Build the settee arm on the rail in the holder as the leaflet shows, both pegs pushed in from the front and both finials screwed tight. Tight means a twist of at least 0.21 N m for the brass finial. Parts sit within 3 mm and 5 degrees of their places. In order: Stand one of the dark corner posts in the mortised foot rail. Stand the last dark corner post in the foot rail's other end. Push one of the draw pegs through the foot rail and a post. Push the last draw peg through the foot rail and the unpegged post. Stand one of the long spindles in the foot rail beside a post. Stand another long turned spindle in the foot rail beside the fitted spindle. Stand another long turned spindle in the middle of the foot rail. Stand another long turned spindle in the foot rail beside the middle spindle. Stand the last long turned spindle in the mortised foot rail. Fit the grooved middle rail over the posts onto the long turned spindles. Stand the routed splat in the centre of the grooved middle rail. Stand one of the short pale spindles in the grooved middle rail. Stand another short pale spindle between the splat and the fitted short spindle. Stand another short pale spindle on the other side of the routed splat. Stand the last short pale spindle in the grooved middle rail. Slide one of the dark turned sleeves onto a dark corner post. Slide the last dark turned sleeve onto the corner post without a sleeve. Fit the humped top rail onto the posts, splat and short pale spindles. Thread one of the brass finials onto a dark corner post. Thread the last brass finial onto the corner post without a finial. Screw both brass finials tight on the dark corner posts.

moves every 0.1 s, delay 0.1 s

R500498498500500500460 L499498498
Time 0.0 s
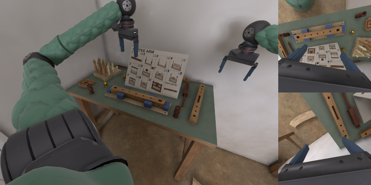C538 R629581389500600500433500575110e651540264 L486557411500600500433500575110e378558379

R495502500501500500460 L500498498
R488508503502499500460
R478517507508497498460
R468525512516495495500
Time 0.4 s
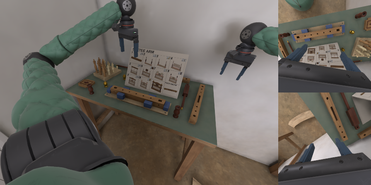C538 R625583390500600502433499574064e650541265 L486557411500600500433500575110e378558380

R463530515521493494500
R461530517523491493500e503523498
R461530517524491491500
R460529517525492490500
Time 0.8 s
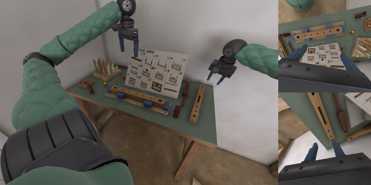C538 R610596397508594532424485564047e653549262 L486557411500600500433500575110e378558380

R461529516524492491500
R460529517525492490500
R462527515522493490500e490529512
R464526512518495491500
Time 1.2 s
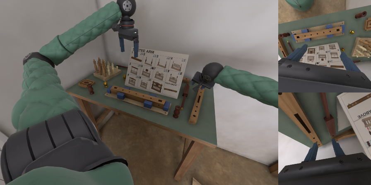C538 R594609405516576563415478548047e653560263 L486557411500600500433500575110e378558380

R473522508512497494500
R488517503506499498500
R498510500 L500498498
R500504499
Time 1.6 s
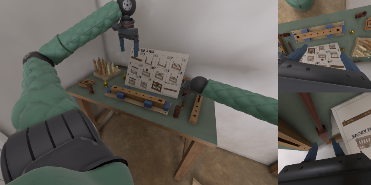C538 R585618408518565574412477542047e650570266 L486557411500600500433500575110e378557379

hold
hold
hold
hold
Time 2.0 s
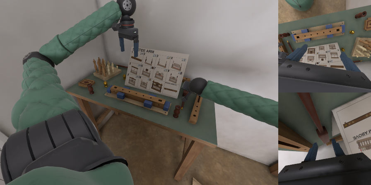C538 R585619408518565574412477542047e649570266 L486557411500600500433500575110e378558380

hold
R500497497
R500496497
hold
R500498499
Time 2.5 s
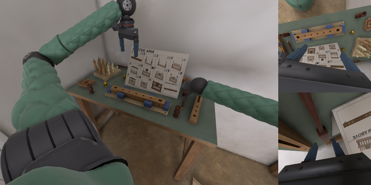C538 R585618408518565574412477542047e650570266 L486557411500600500433500575110e378557380

hold
R500499500500500500503
R502504505500499500500
R503510513e490506511
R505517520e486509515
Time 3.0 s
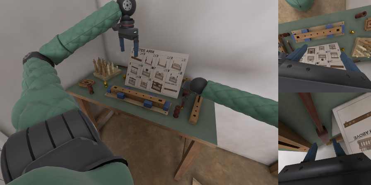C538 R586620410518565574412477541050e649570266 L486557411500600500433500575110e378557380

R505520524e483511518
R505518520e485512515
R503511513500500500460e488511511
R502504505500500500460
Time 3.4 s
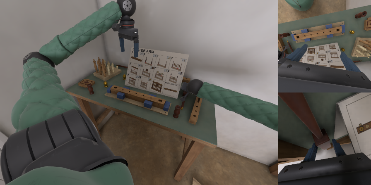C538 R587628419517565574412477541050e645574271 L486557411500600500433500575110e378558379

R501500500500500500460
R500499499500500500466
R499498499
R499493499
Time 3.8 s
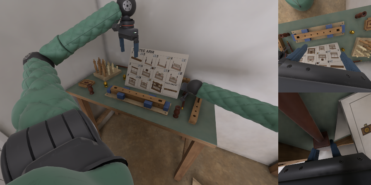C538 R588629420518565573412478541034e643575272 L486557411500600500433500575110e378558380

R500486499
R500477498
R499472496e499486504
R496467489498499501500e501479503
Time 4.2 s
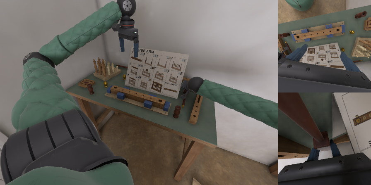C538 R588623419517566573412477541034e644573272 L486557411500600500433500575110e378558379

R493465480493499502500
R490466471485498505500
R486467465477498507500
R483469463473497509500
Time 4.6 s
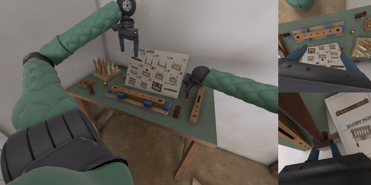C538 R584608409512579560412480543034e647558270 L486557411500600500433500575110e378558380

R481469462471496510500e490474511 Le500496500
R477472464470496510500
R473474466469496510500
R467479469469496510500
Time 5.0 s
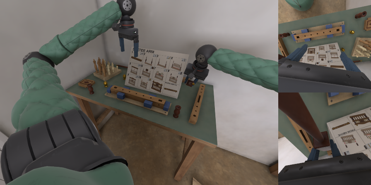C538 R576598396498596528412486546034e645550272 L486557411500600500433500575110e378558380

R462482473468496510500
R457488478469497510500e459504539
R453491482470497510500e456507538
R451493484470496510500e451497539
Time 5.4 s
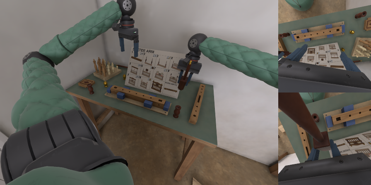C538 R560592386484597483412493546034e634548283 L486557411500600500433500575110e378557379

R450494486471496510500e448485537
R452493488474497508500e450491532
R457496489479498507500e457511527
R469502492487498505500
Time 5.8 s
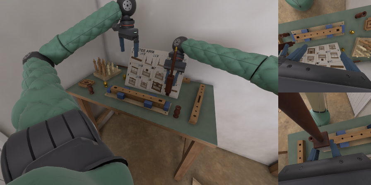C538 R540590381474580447410499543034e616544296 L487557411500600500433500575110e379557379

R482509495494499502500
R492509497498500501500
R497505498
R500502499
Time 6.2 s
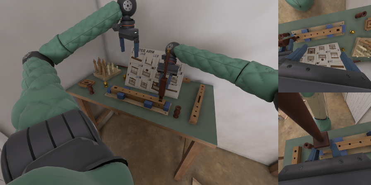C538 R533594380472574439409500542034e609550301 L487557410500600500433500575110e379557379

R500501498
hold
R500499499
hold
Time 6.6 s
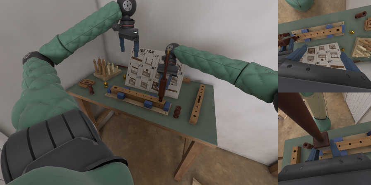C538 R533595380472574440409500542034e610551301 L487557411500600500433500575110e379557379

hold
R500498498
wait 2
R500501499
R499504500
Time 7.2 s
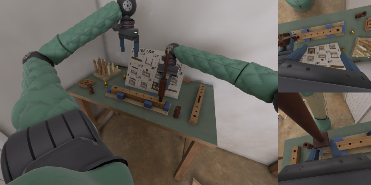C538 R533595380472574440409500542034e610551301 L487557411500600500433500575110e379557379

R499507500
R499507499
R500506498
R500504498
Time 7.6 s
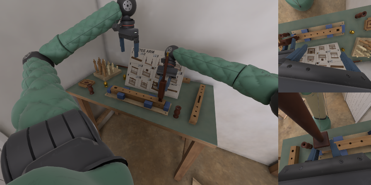C538 R533599380472574439409500542034e609553301 L487557411500600500433500575110e379557379

R501501499
R500500499500501500500
hold
R500498499500500500500
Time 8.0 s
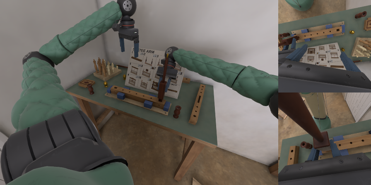C538 R533600380471574440410500543034e609554301 L487557411500600500433500575110e379557379

R500499499
R500505498
R500512498
R500515499e491510505
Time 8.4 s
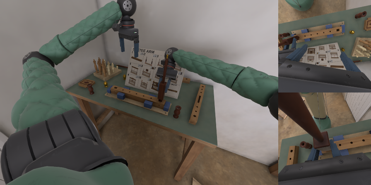C538 R533603380472574439410500543034e609555301 L487557411500600500433500575110e379557379

R500514499
R499507499
R500501498
hold
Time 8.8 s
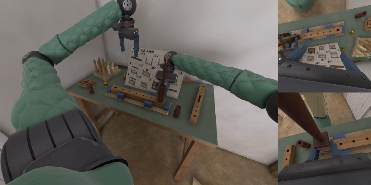C538 R533606380472574439410500543034e609556301 L487557411500600500433500575110e379557379

hold
R500499498500500500512
hold
hold
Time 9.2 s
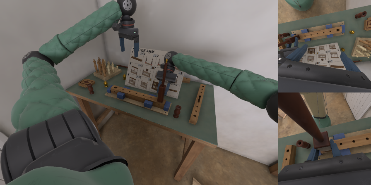C538 R533606380471574439410500543045e609556301 L487557411500600500433500575110e379557379

hold
R500497499
R502493503
R504487508
R506479513
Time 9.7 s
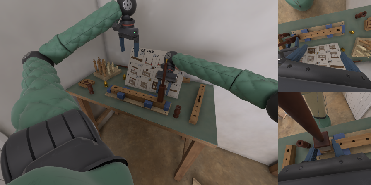C538 R533606381471574439410500543046e609556302 L487557411500600500433500575110e379557379

R506474515
R504469509e482487509
R501468499e489483506
R498470492e495478501
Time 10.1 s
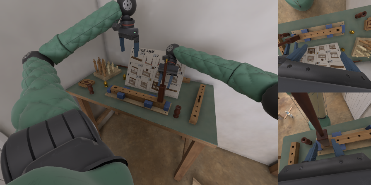C538 R536596386471574439410500543046e604551303 L487557411500600500433500575110e379557379

R496476489e496477500
R496482490e495483501
R497489493
R499494497
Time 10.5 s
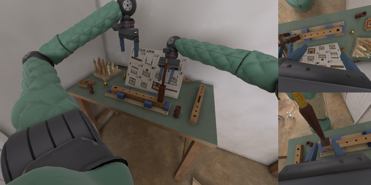C538 R535586383472574439410500543046e606541302 L487557411500600500433500575110e379557379

hold
hold
hold
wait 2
R499499498
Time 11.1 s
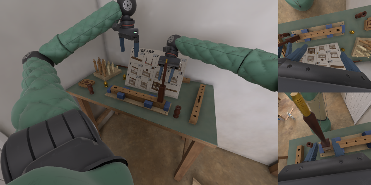C538 R534585383471574439410500543046e606540302 L487557411500600500433500575110e379557379

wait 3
R500498498 L500497498
R500495498e492501505 L500494498e500496500
R500490498e492496504 L500490498e501492499
R500486498e491492505 L500486498e500487500
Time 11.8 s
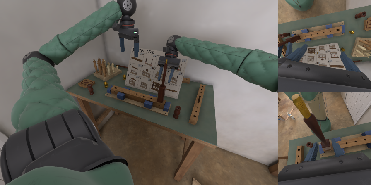C538 R534586383471574439410500543046e607541302 L487558410500600500433500575110e379558379

R500483498e491491505 L500483498e500483500
R500478499e491487505 L500477499e500478500
R500474498e491483505 L500474498e500475501
R499478498e491486505 L500478498e500480500
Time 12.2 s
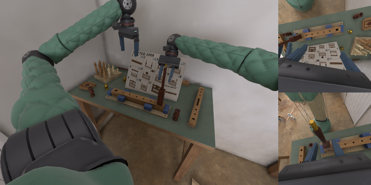C538 R534584383471574439410500543046e607541301 L487556411500600500433500575110e379557379

R499478498e491486506 L500478498e500479500
R500477499e491483506 L500476498e500477500
R500475498e491481505 L500475498e500475500
R500478498e491485505 L499478498e500479500
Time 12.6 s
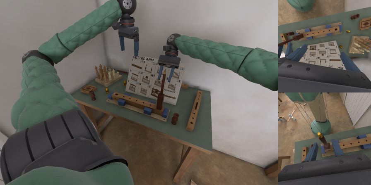C538 R534584382471574439410500543046e607541301 L487556410500600500433500575110e379557379

R500480498e491486506 L500480498e500480500
R500478499e491484506 L500477498e500477500
R500475498e491481506 L500474498e500474501
R500475498e491482505 L500474498e500475500
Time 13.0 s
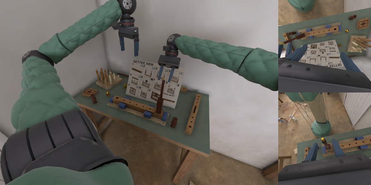C538 R534584382471574439410500543046e607541301 L487556410500600500433500575110e379557379

R500475498e490482506 L500475498e500475501
R500476498e490483506 L500476498e500477500
R500478498e490484506 L500478498e500478500
R500479498e490485506 L500478498e500479500
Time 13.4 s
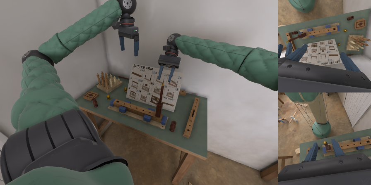C538 R534584382471574439410500543046e607539301 L487555410500600500433500575110e379556379

R500481498e490487506 L500480498e500480500
R500482498e491488505 L500481498e500481501
R500481498e490488507 L500481498e500481501
R500477498e490485506 L499477498e500478500
